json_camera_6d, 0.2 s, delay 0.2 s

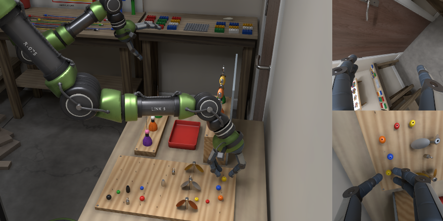R 181 188 1164, 1 84 54, -95 -17 28, 21, tips 0 -20 145, 12 19 146, -12 19 146. L -74 -286 1578, 77 29 57, -51 82 26, 126, tips 0 75 145, 12 -74 147, -12 -74 147. Base. Camera 826, -1 -85 -53
{"right": {"position": [0.181, 0.188, 1.164], "rotation": [-0.323, 0.509, -0.798, -0.946, -0.167, 0.276], "gripper": 0.021, "thumb": [0.000, -0.020, 0.145], "index": [0.012, 0.019, 0.146], "middle": [-0.012, 0.019, 0.146]}, "left": {"position": [-0.074, -0.286, 1.578], "rotation": [0.395, 0.487, -0.779, -0.508, 0.822, 0.256], "gripper": 0.126, "thumb": [0.000, 0.075, 0.145], "index": [0.012, -0.074, 0.147], "middle": [-0.012, -0.074, 0.147]}, "base": [0.000, 0.000, 0.000]}

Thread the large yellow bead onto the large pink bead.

{"right": {"position": [0.181, 0.191, 1.166], "rotation": [-0.323, 0.509, -0.798, -0.946, -0.167, 0.276], "gripper": 0.021, "thumb": [0.000, -0.019, 0.145], "index": [0.012, 0.019, 0.146], "middle": [-0.012, 0.019, 0.146]}, "left": {"position": [-0.074, -0.286, 1.577], "rotation": [0.395, 0.487, -0.779, -0.509, 0.822, 0.255], "gripper": 0.126, "thumb": [0.000, 0.075, 0.145], "index": [0.012, -0.074, 0.147], "middle": [-0.012, -0.074, 0.147]}, "base": [0.000, 0.000, 0.000]}
